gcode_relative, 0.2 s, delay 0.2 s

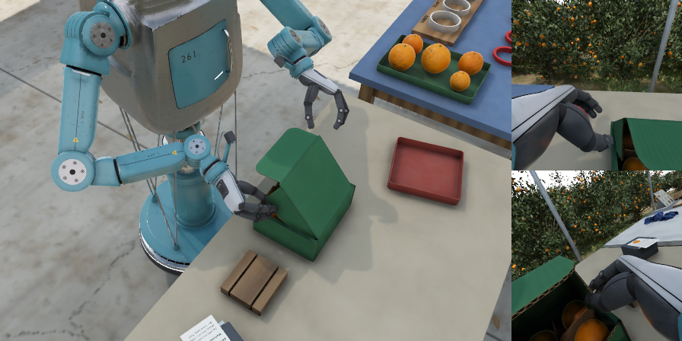R 519 -155 923, 71 56 -42, 62 -78 1, 0, tips 17 37 124, 24 51 126, 6 50 125. L 484 82 1008, 45 -50 -74, -82 -56 -12, 46, tips 15 -16 125, 24 -78 126, 6 -77 125. Base. Camera 937 -667 1812, -44 49 -75, 74 68 1

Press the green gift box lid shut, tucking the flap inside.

T1 M100 (thumb) -1.1 0.8 -0.8
T2 G91 G1 X4.6 Y-23.9 Z6.8 A3.6 B3.1 C-6.3 S46.0
